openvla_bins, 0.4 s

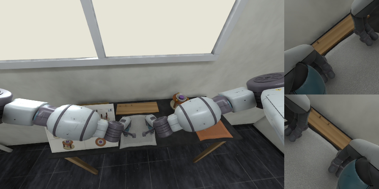R 57 251 713, 0 73 69, -24 -66 71, 50, tips 21 23 153, 30 93 155, 6 93 155. L -109 263 702, 0 73 69, -8 68 -72, 50, tips 21 -23 153, 30 -93 155, 6 -93 155. Base. Head -5 42. Camera 693, 0 -74 -67

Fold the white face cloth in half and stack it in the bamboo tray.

127 129 129 128 128 128 108 128 128 128 128 128 128 128 128 128 128 129 129 128 127 129 107 128 128 128 128 128 128 128 128 128 128 128 128 128 128
